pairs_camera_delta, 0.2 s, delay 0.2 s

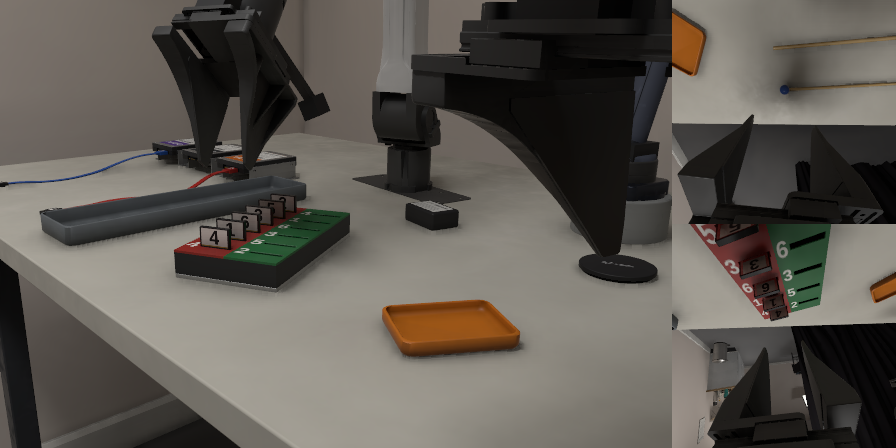R -96 -62 577, -25 89 -38, 91 9 -41, 44. L 138 12 245, -1 96 29, 51 25 -82, 75. Camera 202, 0 -96 -27

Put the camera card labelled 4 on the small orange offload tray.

R: position x=+7 y=+7 z=-9 rotation rx=-2.3 ry=-2.8 rz=+1.0
